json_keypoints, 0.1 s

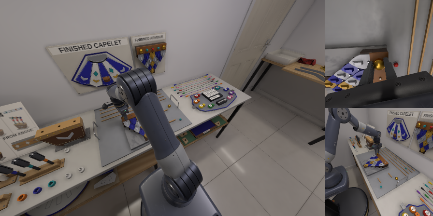R 564 115 83, -1 0 -100, 97 22 -1, 27. Base. Camera 12 116 675, 61 -33 -72, -48 -88 0
{"arm": {"points": [565.0, 115.0, 203.1, 541.4, 110.2, 83.3, 586.8, 120.7, 83.0]}, "base": [0.0, 0.0, 0.000]}

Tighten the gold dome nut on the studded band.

{"arm": {"points": [565.2, 114.7, 203.2, 546.1, 119.1, 83.4, 581.6, 109.8, 83.0]}, "base": [-0.1, -0.1, -0.001]}
